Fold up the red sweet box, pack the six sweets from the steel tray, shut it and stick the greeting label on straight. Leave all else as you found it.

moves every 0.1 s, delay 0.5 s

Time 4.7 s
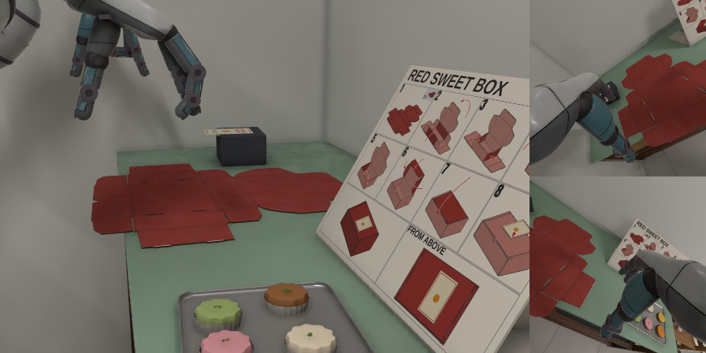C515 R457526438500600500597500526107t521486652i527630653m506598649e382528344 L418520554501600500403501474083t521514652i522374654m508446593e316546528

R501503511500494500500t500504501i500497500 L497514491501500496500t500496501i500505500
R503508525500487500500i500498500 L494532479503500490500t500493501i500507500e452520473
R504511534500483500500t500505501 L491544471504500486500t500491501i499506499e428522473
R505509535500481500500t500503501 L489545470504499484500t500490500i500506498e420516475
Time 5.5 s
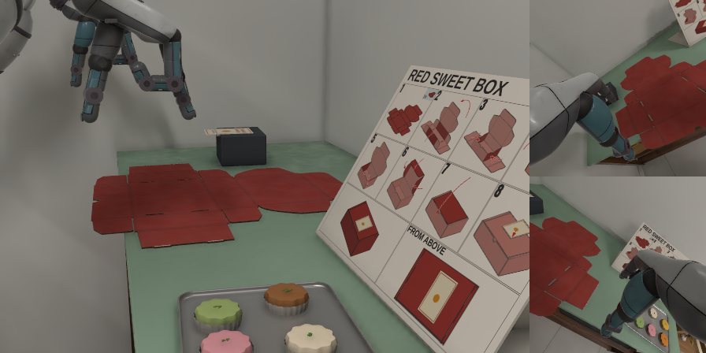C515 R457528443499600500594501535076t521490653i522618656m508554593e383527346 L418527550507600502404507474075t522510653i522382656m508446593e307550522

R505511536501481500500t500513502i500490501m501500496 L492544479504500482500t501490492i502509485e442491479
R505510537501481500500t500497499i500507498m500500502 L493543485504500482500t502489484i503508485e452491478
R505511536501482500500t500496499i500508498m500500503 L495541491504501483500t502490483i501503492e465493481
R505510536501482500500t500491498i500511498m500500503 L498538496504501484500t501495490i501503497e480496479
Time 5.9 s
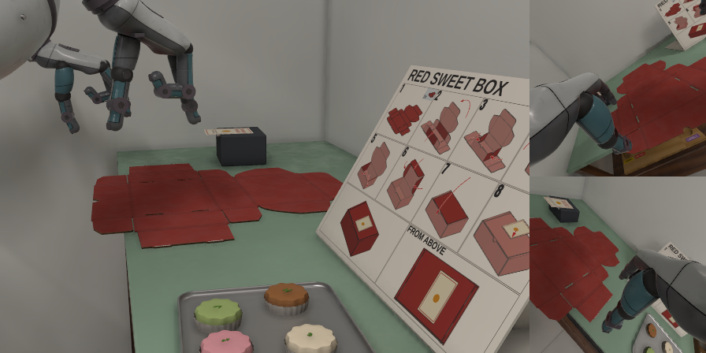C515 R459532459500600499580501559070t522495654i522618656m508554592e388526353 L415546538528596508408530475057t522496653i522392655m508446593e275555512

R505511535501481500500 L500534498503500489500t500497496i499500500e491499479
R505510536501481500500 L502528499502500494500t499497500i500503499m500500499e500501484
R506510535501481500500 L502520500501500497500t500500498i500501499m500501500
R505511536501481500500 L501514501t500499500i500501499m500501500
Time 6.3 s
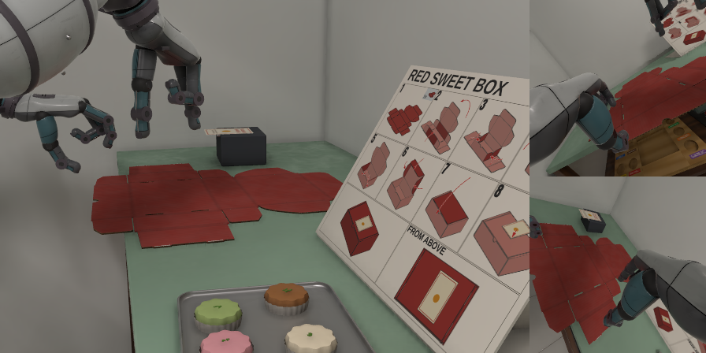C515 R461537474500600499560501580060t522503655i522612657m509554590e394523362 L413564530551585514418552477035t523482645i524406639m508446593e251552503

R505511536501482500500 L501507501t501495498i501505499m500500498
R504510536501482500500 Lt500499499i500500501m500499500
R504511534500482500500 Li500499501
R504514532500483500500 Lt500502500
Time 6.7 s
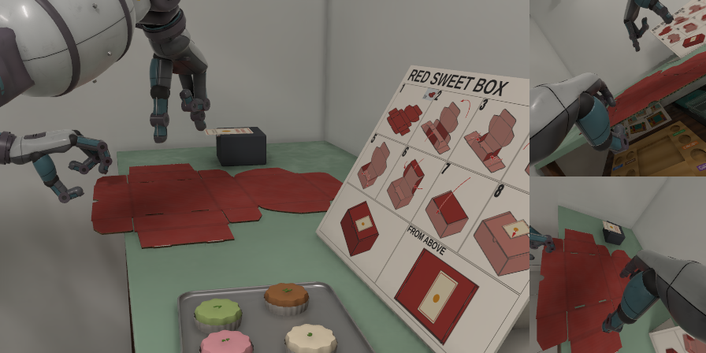C515 R463541489500600499536501593074t522494653i522623655m509554593e400519373 L413577529564575518428566481028t524476635i524409636m508446593e247551495

R504522525501487500500
R502532515501492499500
R500541506500496499500
R500544501
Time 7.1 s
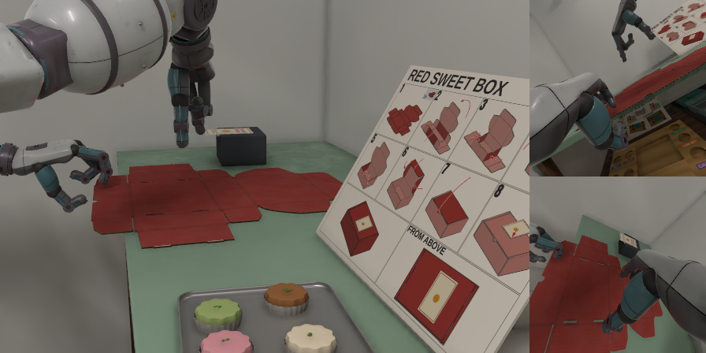C515 R465546505500600500509500600074t522494653i522623655m509554593e405514388 L414581529565574518428567481023t524472633i525412635m508446592e247552494

R500539499
R500531500
R501523500
R500521499
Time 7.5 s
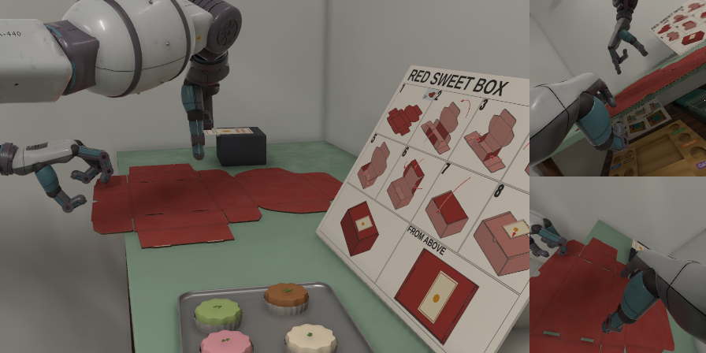C515 R467555516500600500489500599074t522494653i522623655m509554593e406510402 L414581529564574518428567481026t524474633i525410635m508445593e247552494

R500513500
R500508499i499500499
Rt499501500
hold
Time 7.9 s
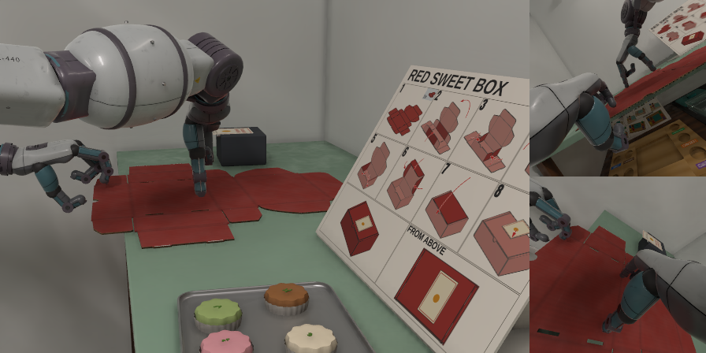C515 R467572516500600500487500599074t522494653i522623655m509554593e403514405 L414581529564574518428567481026t524474633i525410635m508445593e247552494

Ri500499500
hold
Rt500502501
Ri500498501 L503499502
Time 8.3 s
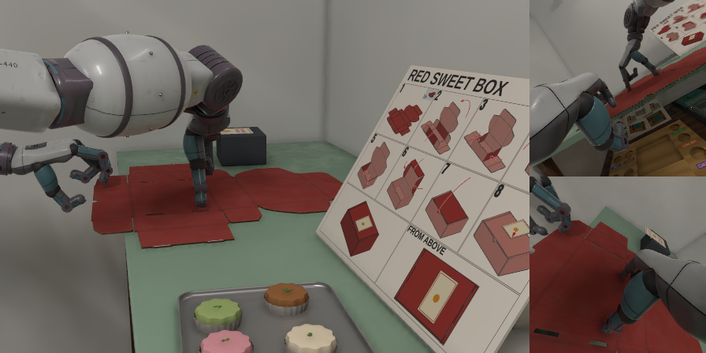C515 R467576516500600500487500599075t521493653i522623655m509554593e402514406 L413581529565574518428567481026t524474633i525410635m508445593e247552494

hold
hold
L502500500
Rt500502500i500498500
hold
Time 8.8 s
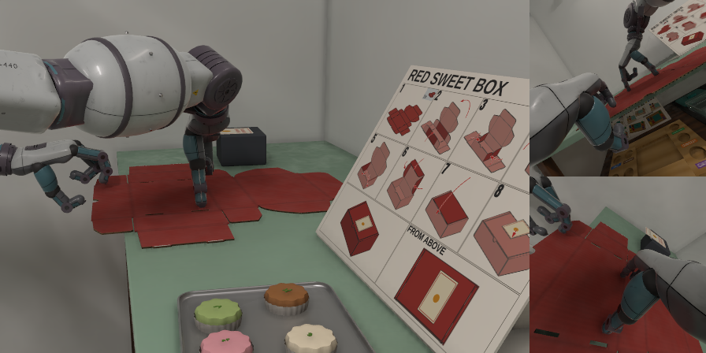C515 R467576516500600500487500599076t521493653i521623654m509554593e402515406 L413581529565574518428567481026t524474633i525410635m508445593e247552494

R501511499
R500513499
Rt500503501i500497501
Rt500504501
R501514498
hold
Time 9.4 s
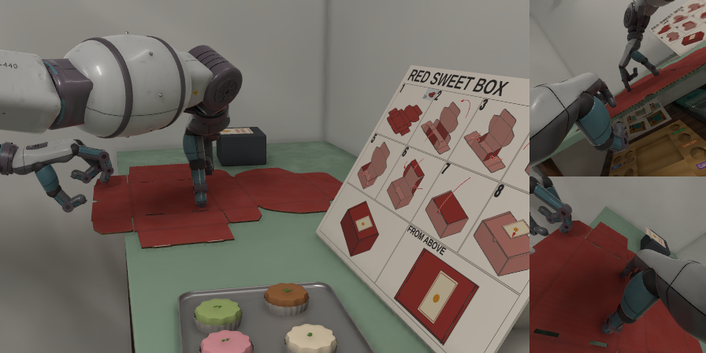C515 R467576516500600500487500599076t521493653i521623654m509554593e402515406 L414581529565574518428567481026t524474633i525410635m508445593e248552494

L503501501
Rt500505501 L508501503
Rt501505501 L514501504
L517501505
L515501505
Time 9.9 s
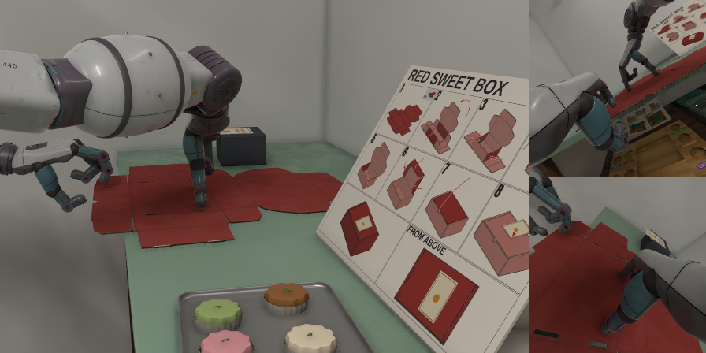C515 R467576517500600501487499599076t521492653i521622654m509554593e402515407 L414581529565574518428567481026t524474633i525410635m508445593e248552494

L511495503
Rt500506501 L506491502499500501500
L505488502498500504500
L507486502498500508500
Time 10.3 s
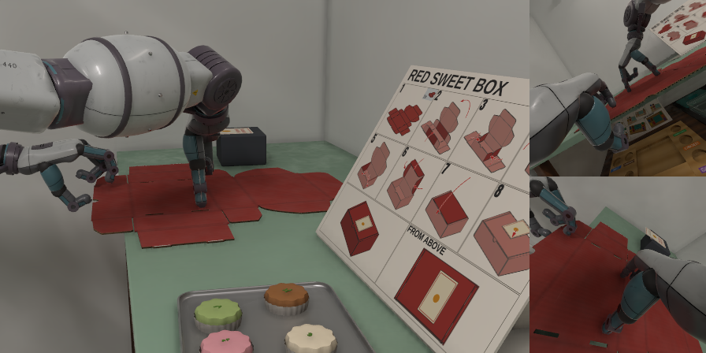C515 R467576516501600501487499599076t521493653i521623654m509554593e402515407 L417581530565574518428567481026t524474633i525410635m508445593e250552495

L511486503497500513500
Ri500496501 L514487504496500516500t500499500
Ri501496501 L517486505495500518500
Rt500507501 L518485505494500518500
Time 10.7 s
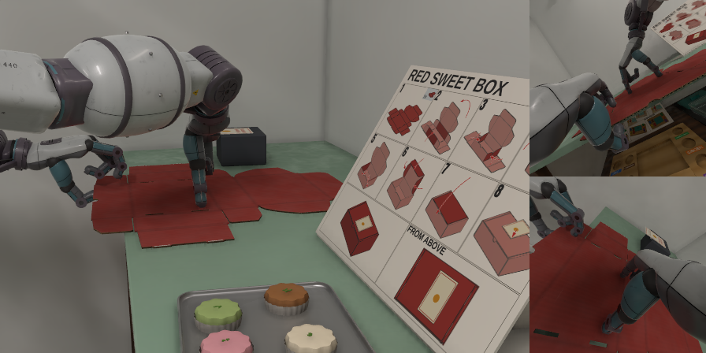C515 R467576516501600500487500599075t521493653i521623654m509554593e402515407 L420579531564575517428566480026t524474633i525410635m508445593e254553497

R500515498 L521484506495500518500
L524485506495500519500t500498499e554496533
L527486507496500516500e556495529
Rt501508502i503496502 L530488508496501513500e554494520
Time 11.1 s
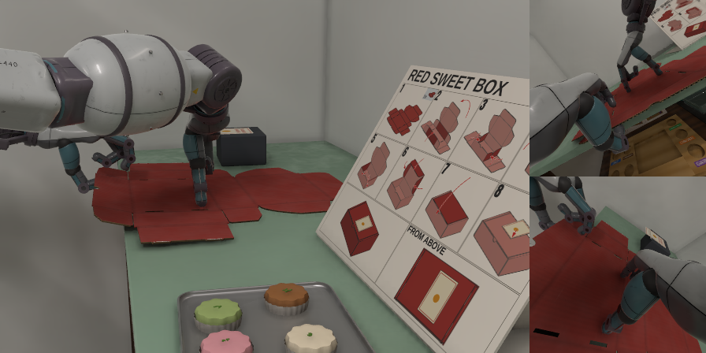C515 R467575517501600500487500599076t521493653i521623654m509554593e402514407 L423574531548586514417550477027t524475634i525410635m508445593e260554507

L531493508497500509500t500497498e547495512
Ri504495502 L531493508e538495507
Rt500507501 L520498505
Rt499505501i502497501 Lt500497498
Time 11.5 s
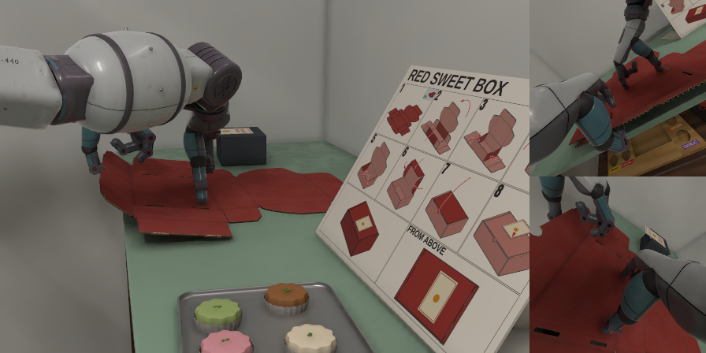C515 R467575517501600499488502599076t521493653i520623654m509554593e402514407 L430568533525596507407526474028t524476634i525410635m508445593e278553520

Rt499506501i501494502m500500497 Lt500497498
Rt499507501m500499496
Rt500506501m500500496 L504502502
Rt500507501m500500496 L511505507500502501500t500499499
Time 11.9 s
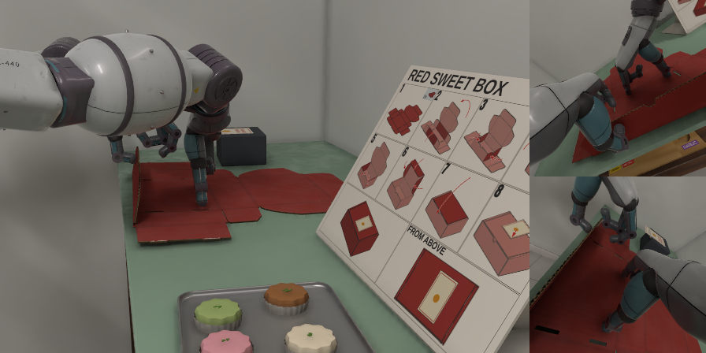C515 R467576517501600500488500599074t522494654i520623655m509554593e402514407 L441565536516599504405516474027t524475634i525410635m508445593e297551526

Rm500500496 L517509513500503501500
Rm500500496 L519513514500503500500t499499500
L516516509
Rt500507501m500500496 L511515505t499500501
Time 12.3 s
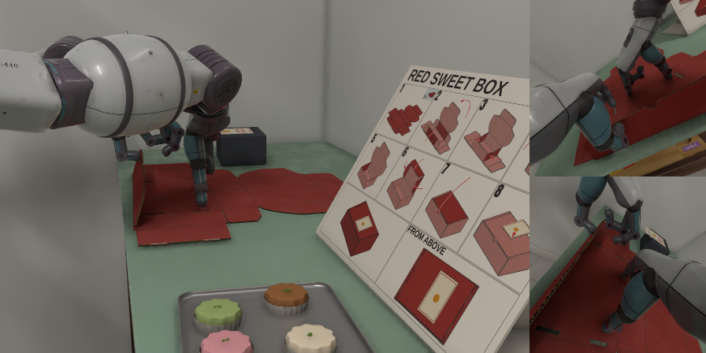C515 R467576517501600500488500599074t521494653i520622655m509554590e402515407 L441565536516599504405516474025t524473633i525410635m508445593e299551526

L507514503t498501501
Rt500506501i502496501m500501498 L506517503
Rt501505501i502497501 L506519503t498501502
Rt501504501i502498501m500501501 L505517503
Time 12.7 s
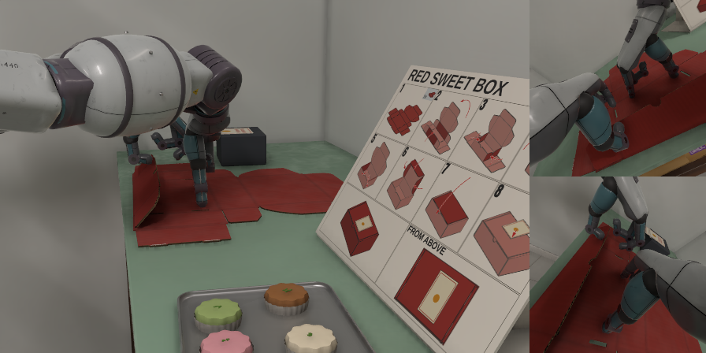C515 R467576517501600500488500599074t522494653i520621655m509554585e402515407 L447568540515599504404516477025t525473632i525410635m508445593e303549529

Rm500500502 Lt498502503
Rt501503501m500500502 Lt498503504
Rm500500502 L504514503t498503505
Rt502504501
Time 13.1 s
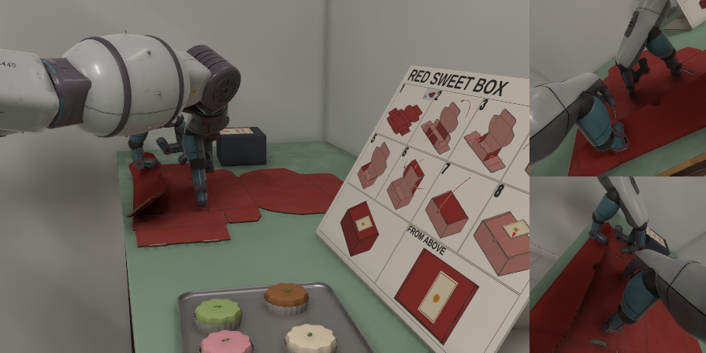C515 R467576516501600500488500599073t520495653i519621655m509555581e402515407 L449571541515599504404516477024t525472630i525410635m508445593e305548529

Rt502505501i503495501m500499500 Lt499503506
Rt502506501m500500498 Lt499504506
Ri503494502m500500497 Lt499504507
Rt501505501m500501497 Lt499505507
Rt501503501i502496502m500500499
Ri502496501m500500501 Lt499506508
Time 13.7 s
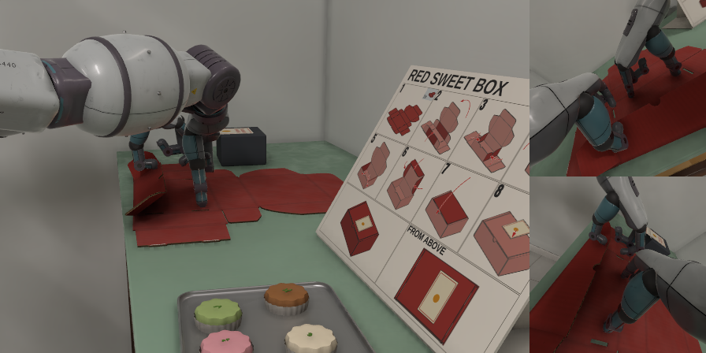C515 R467576516501600500488501599073t520495653i519622655m509555584e402515407 L449571541515599504404515477024t524472629i525410635m508445593e305549529

Rt501505501i502496501
Rt501507501i502494501 Lt499506508
Rt501508501i502494501m500500498 Lt499507508
Lt499507507
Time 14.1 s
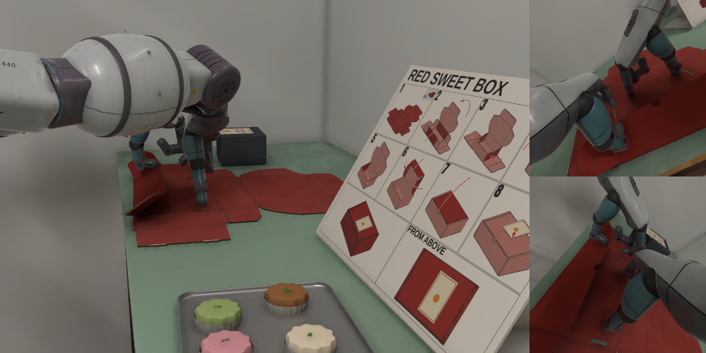C515 R467576516501600500488501599073t520495653i519622655m509555581e402515407 L449570541515599504404515477025t524473631i525410635m508445593e305549529

Rm500501498
Rt502508501i502496501
Rt502507502i502497501m500500499
hold
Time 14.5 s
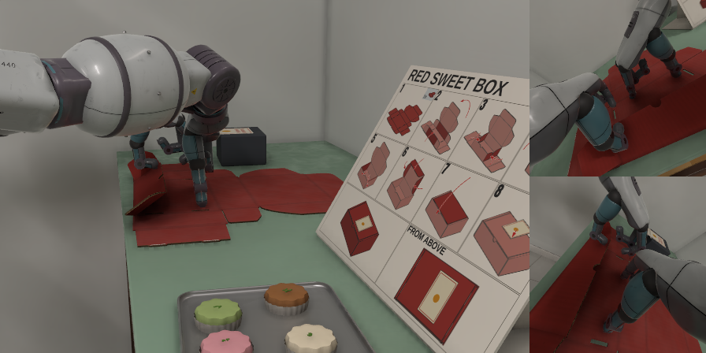C515 R467576516501600500488500599073t520495653i519620655m509555582e402515407 L449570541515599504404515477025t524473632i525410635m508445593e306548529

Rt502506501i502498500m500500501
Rt502507501i502496501 L502517503t500506506
Rt501509501i502494501 L500510502
Rm500500499 L496502501
Rt501508502i502496501 L488494499
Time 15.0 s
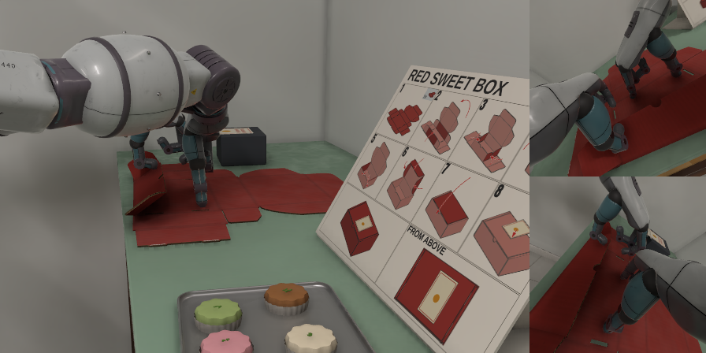C515 R467576516501600500488500599073t520494653i519619655m509556579e402515407 L449570541514599504404515477026t523474633i525410635m508445593e306548529

L481488497t500508503
Rt500508501i501498500 L478485496
Rt500509501i501497500 L479486496t501500499
Rt500511502i501495501 L483482496t500497498
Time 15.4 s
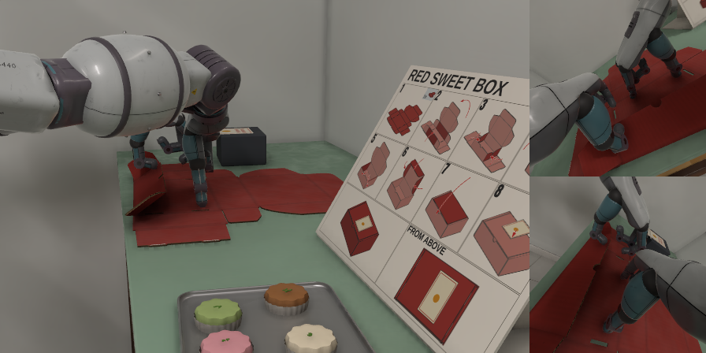C515 R467576517501600500488500599073t520494653i520618656m509556580e402515407 L449569541514599504404515477026t524474635i525410635m508445593e306548529

Rt500510502i501496501 L490477497t500495496
Rt500509502i501497501 L495485499t500495497
L498497500t500496497
Lt500498498
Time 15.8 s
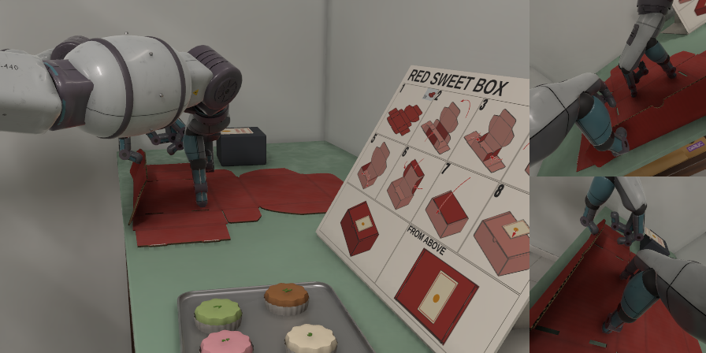C515 R467576517501600501488500599073t521494653i521617656m509556579e402515406 L442564540516599504404516477033t524481639i525410635m508445593e299549530

Rt500509501i501495501
Rt500509501i501494501
hold
Ri501494501
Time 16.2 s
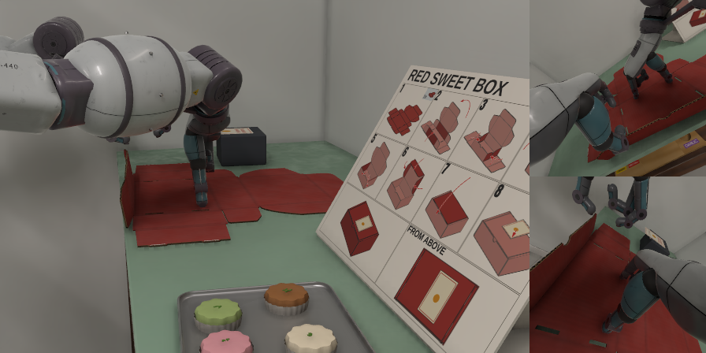C515 R467576517501600501488500599073t522494653i521618656m509556579e402515406 L437555538516599504404517477029t524477635i525410635m508445593e297549532

Rt500506501i501496501 L501505501
Rt500504501i501498501m500500501 L501506501
Rt500503501i501499501m500499502
Rm500499504
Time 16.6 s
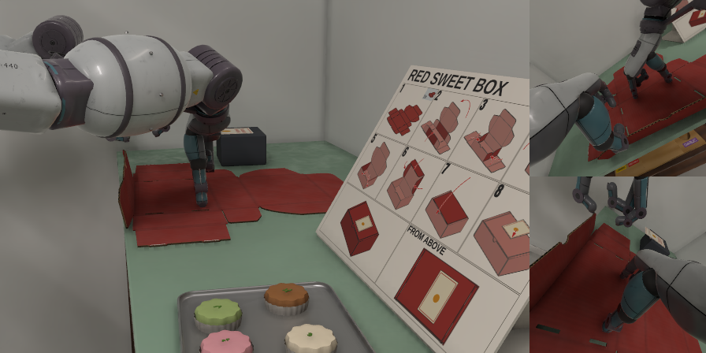C515 R467576516501600500488500599073t522495653i521620655m509556579e402515406 L436555538516599504404516477027t524475634i525410635m508445593e297549532

Rt500505501i501498501m500499504
Rt500508501i501495501m500500501
Rt500509501i501494501m500501498 L493505498
Rm500501497 L483509496500501500500
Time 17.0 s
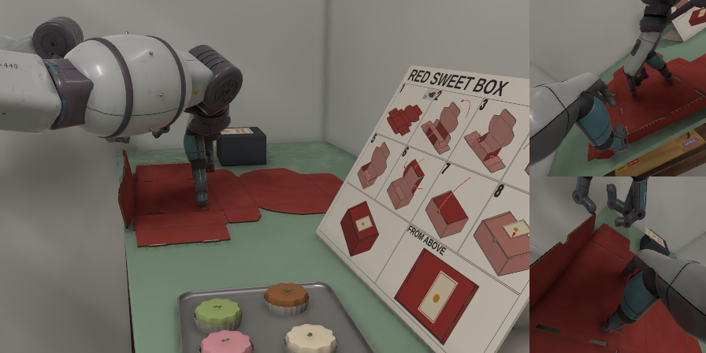C515 R467576516501600500488500599073t522495653i521620655m509556579e402515406 L436556538516599504404516477027t524475634i525410635m508445593e296549532

Rt500507501i501494501m500501497 L486517498
Rt500506501i501496501 L497524501
Rt500504501i501497501m500499500 L514521503
Rt500503501i501499501m500499502 L526514505
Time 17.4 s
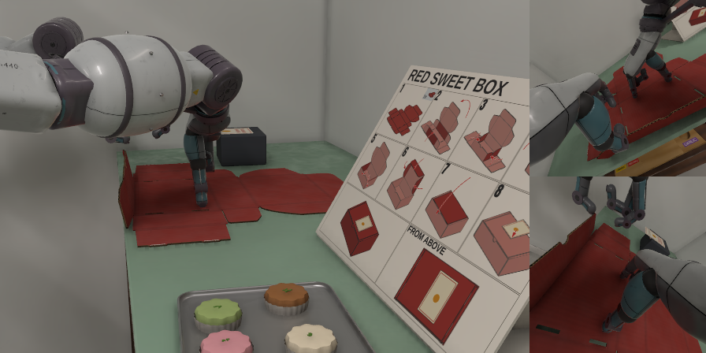C515 R467576517501600500488500599073t522495654i521620655m509555583e402515406 L436556538516599504404516477027t524475634i525410635m508445593e296549532

Rt500502500m500499504 L532509507
Rt500503500m500500505 L532511507
Rt500506501i501496501m500500502 L528514506t500499500
Rm500500499 L522516505
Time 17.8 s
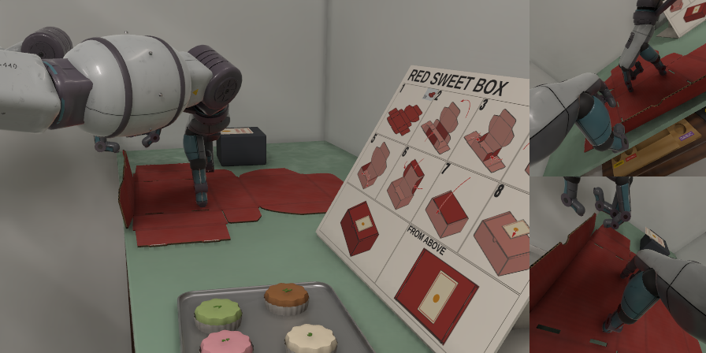C515 R467576516501600500488500599074t521494653i520621655m509556580e402515406 L431561537516599504404517478027t524475634i525410635m508445593e289550531

Rt500505501i501498500 L514516504500500500500t500499499
L509515503
L506515502
L505517501t500499501
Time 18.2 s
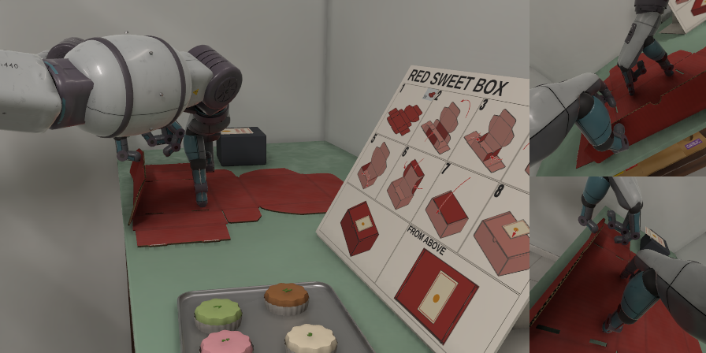C515 R467576517501600500488500599073t521494653i521620656m509555584e402515406 L443566540515599504404516478027t524475634i525410635m508445593e300549530

L505517501t500499501
Lt501500503
Lt501501504
Lt501501505
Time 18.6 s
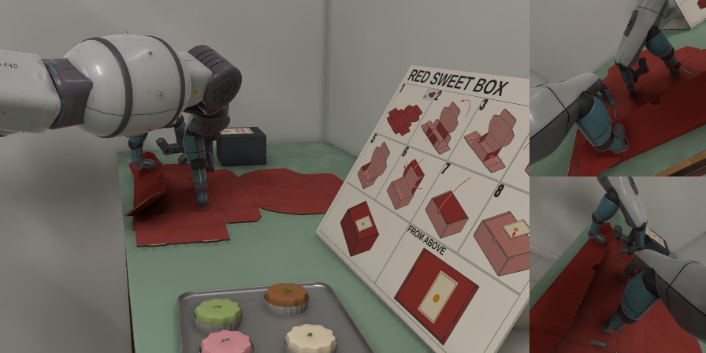C515 R467576517501600500488500599072t521494653i520619656m509555583e402515407 L449571541515599504404515478026t524475632i525410635m508445593e304548530

Rt502504501i502500500m500500501
L506515502t502502506
L506517502
Rm500500501 Lt502503506
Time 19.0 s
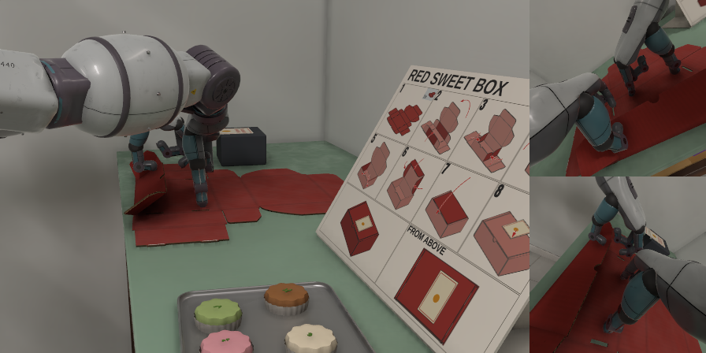C515 R467576516502600500488500599072t519494653i519618656m509555583e402515407 L449572541515599504404515478025t523473630i525410635m508445593e305548529

L506518502
Lt503503507
hold
Lt503503507
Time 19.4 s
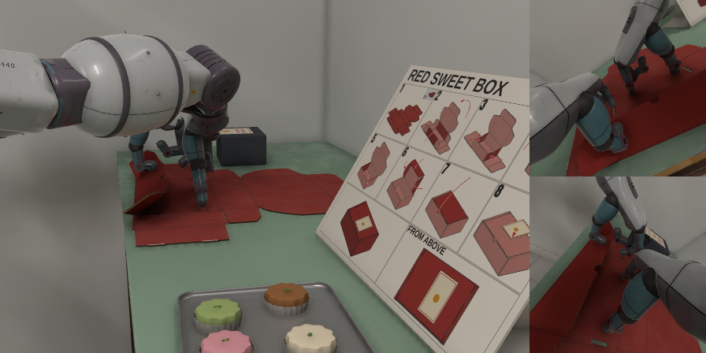C515 R467576516502600500488500599072t519494653i519618655m509555584e402515407 L449572541515599504404515478025t523473630i525410635m508445593e305548529

hold
hold
hold
hold
hold
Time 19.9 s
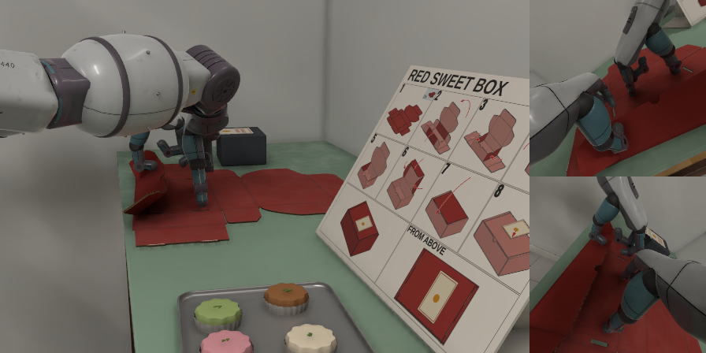C515 R467576516502600500488500599072t519495653i519618655m509555584e402515407 L449571541515599504404515478026t523474631i525410635m508445593e305548530

hold
hold
Lt504502506
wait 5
Lt504501506
hold
L504519501
L502512500
L499503500
Rm500500499 L492495498
Rt501505501i502500500 L484488496
Rt500506501 L479485495t501501501
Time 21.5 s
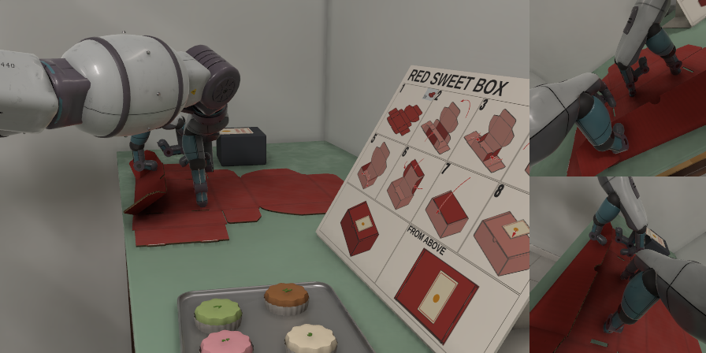C515 R467576516502600500488500599072t519494653i519618655m509555584e402515407 L449571541514599504404515478026t524474632i525410635m508445593e305548530

Ri501500500m500500499 L477486495t499500500
L481483496t498499499
L487477497t498498497
L493481499t498499497
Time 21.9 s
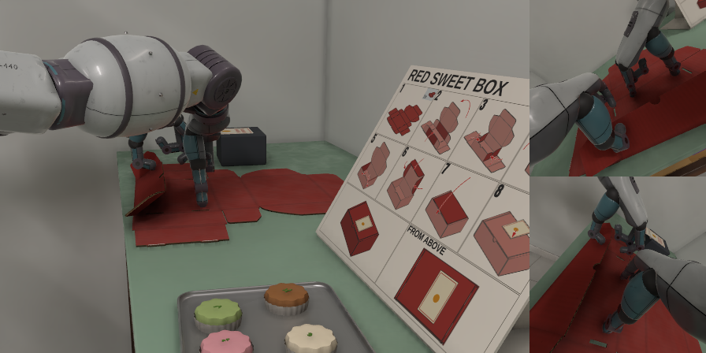C515 R467576517501600500488500599072t521494653i520618656m509555584e402515406 L448569541514599504403515479027t527475636i525410635m508445593e304549530

L497493500
Lt499500499
hold
hold
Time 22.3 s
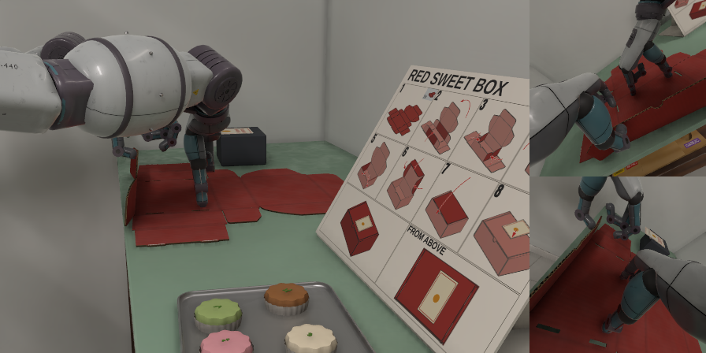C515 R467576517501600500488500599072t521494653i520618656m509555583e402515406 L439561539516599504404516478028t526476637i525410635m508445593e296549531

Rt500505501 L509504506500505501500t500500499
L519504515500513501500
L525504521499517501500
L526504522499518500500
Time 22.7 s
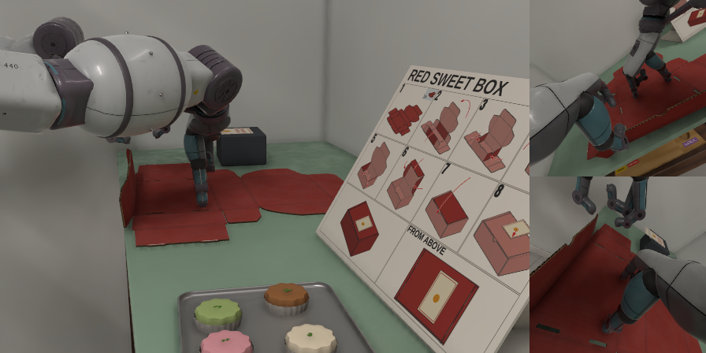C515 R467576517501600500488500599072t521494653i520618656m509555583e402515406 L437556538516599504404516478026t525475634i525410635m508445593e296549532

L526504521499518500500
Rt500506501 L526503521499518500500
L527503522499518501500
L527503522499518500500e531479517
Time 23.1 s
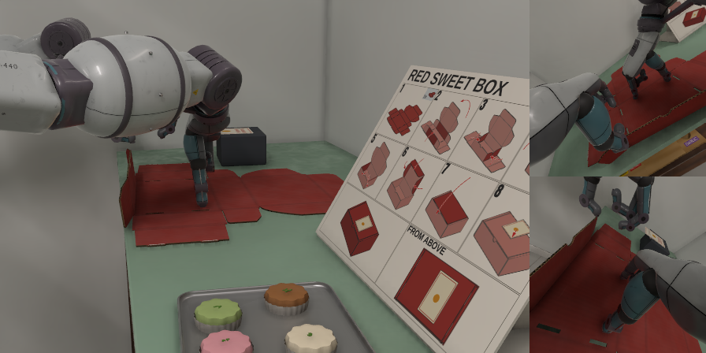C515 R467576517501600500488500599072t521494653i520618656m509555583e402515406 L440556541515599503402516487026t524474633i525410635m508445593e299546538

L527502522499518500500
L527503520499518500500
L527503521499517500500
L526504521499517501500
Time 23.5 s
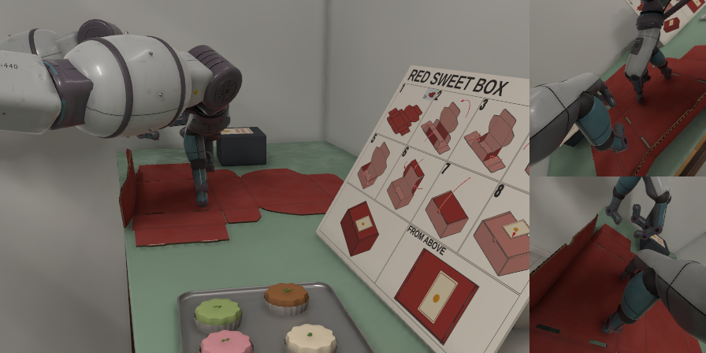C515 R467576517501600500488500599072t521494653i520618656m509555583e402515406 L451556549515599499402515513026t524474633i525410635m508445593e308536551

Rt500505501 L524508521500514500500
L521514521500508499500
L515528519499500499500
L509538517499494498500
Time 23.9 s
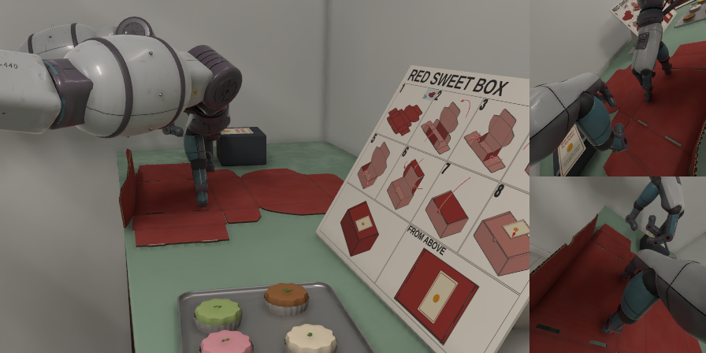C515 R467576517501600500488500599072t521494653i520618656m509555583e402515406 L462557558513599495409514539026t524474633i525410635m508445593e323527558

L504543511499493499500
L501539506500495499500
L501532502
L501526500
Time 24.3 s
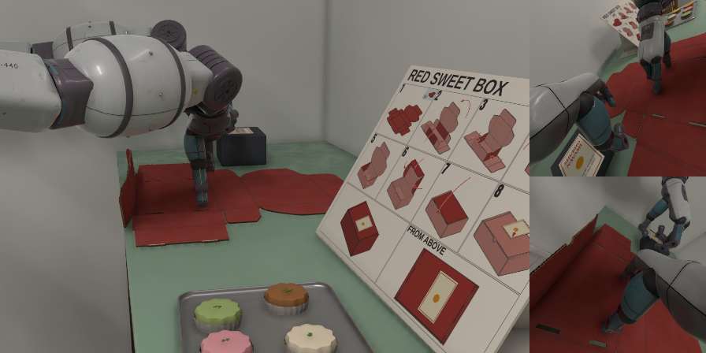C515 R467576517501600500488500599072t521494653i520618656m509555583e402515406 L471560567512599491418515556026t524474633i525410635m508445593e339518558

L501515500
L500515499
Lt499500501
hold
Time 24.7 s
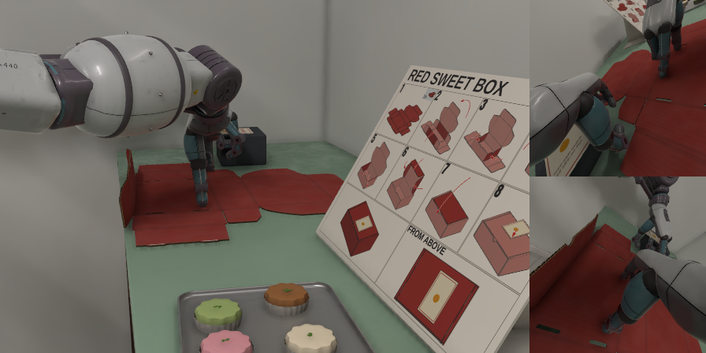C515 R467576517501600500488500599072t521493653i520617656m509555583e402515406 L474575572514598490415517550026t524474633i525410635m508445593e342519555

L501514500
L501511500
L501507499
L502505496t499501501
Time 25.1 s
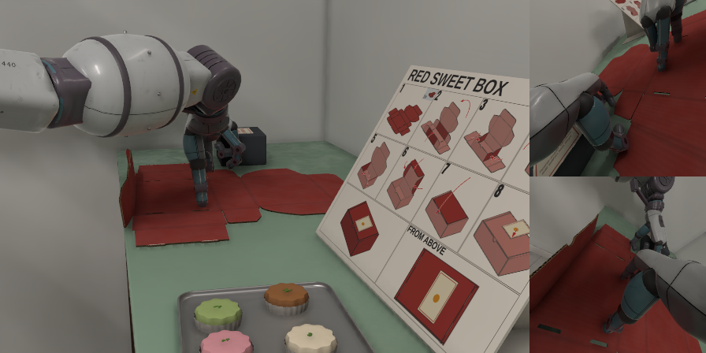C515 R467576517501600500488500599072t520494653i519618656m509555583e402514407 L474579572514599492414516549026t524474633i525410635m508445593e343519553

L503505494
L503505492
L503505491
L503505493t503500501
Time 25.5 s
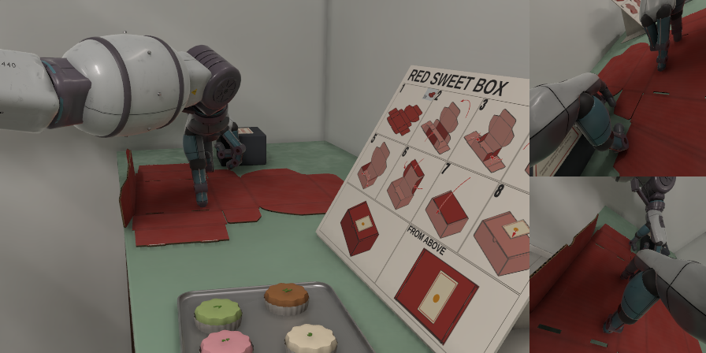C515 R467576517501600500488500599072t520494653i519618656m509555583e402515407 L474579572513599493414514549026t524474633i525410635m508445593e343519554

hold
Lt503500500
Lt503500500
hold
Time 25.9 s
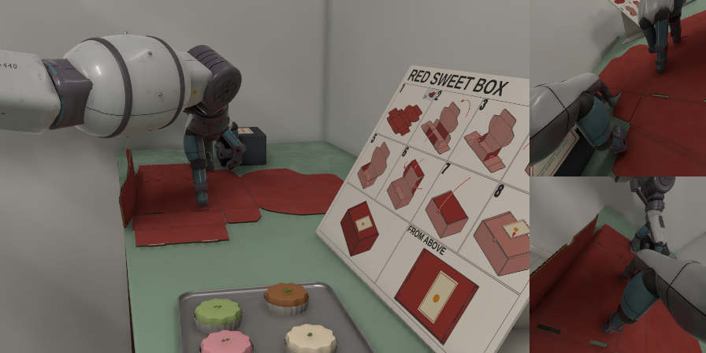C515 R467576517501600500488500599072t520494653i520618656m509555583e402515406 L474579570514599492415516549026t522474633i525410635m508445593e342520553

L501502498t503500500
L501498497
L502494498
Rt500506501 L502491497
L502489496
